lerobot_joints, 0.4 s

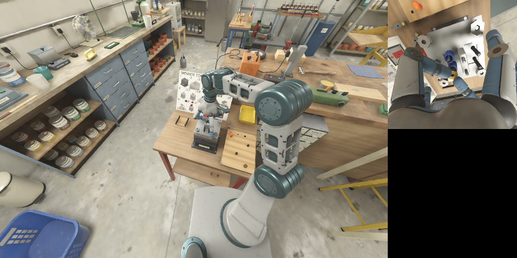R joints 32 -73 21 92 0 66 -69, 506 178 183, 0 0 -100, -34 94 0, 12, tips 0 -15 127, 97 0 156, 0 15 127, -97 0 156. Torso joints 580. Base. Camera 14 175 747, 60 10 -80, 16 -99 0
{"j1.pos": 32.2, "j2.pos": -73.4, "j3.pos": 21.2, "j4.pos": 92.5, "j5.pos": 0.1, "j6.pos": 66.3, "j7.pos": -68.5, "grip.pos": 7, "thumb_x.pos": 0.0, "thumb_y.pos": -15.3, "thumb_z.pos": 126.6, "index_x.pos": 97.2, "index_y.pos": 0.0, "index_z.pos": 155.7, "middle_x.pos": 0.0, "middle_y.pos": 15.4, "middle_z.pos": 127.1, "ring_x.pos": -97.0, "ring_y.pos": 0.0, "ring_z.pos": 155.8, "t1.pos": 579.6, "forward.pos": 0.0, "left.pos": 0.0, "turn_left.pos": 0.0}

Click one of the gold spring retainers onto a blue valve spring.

{"j1.pos": 32.4, "j2.pos": -73.6, "j3.pos": 22.0, "j4.pos": 93.3, "j5.pos": 0.1, "j6.pos": 64.7, "j7.pos": -68.5, "grip.pos": 0, "thumb_x.pos": 0.0, "thumb_y.pos": -14.3, "thumb_z.pos": 124.9, "index_x.pos": 97.3, "index_y.pos": 0.0, "index_z.pos": 155.7, "middle_x.pos": 0.0, "middle_y.pos": 12.4, "middle_z.pos": 124.8, "ring_x.pos": -97.1, "ring_y.pos": 0.0, "ring_z.pos": 155.7, "t1.pos": 579.6, "forward.pos": 0.0, "left.pos": 0.0, "turn_left.pos": 0.0}
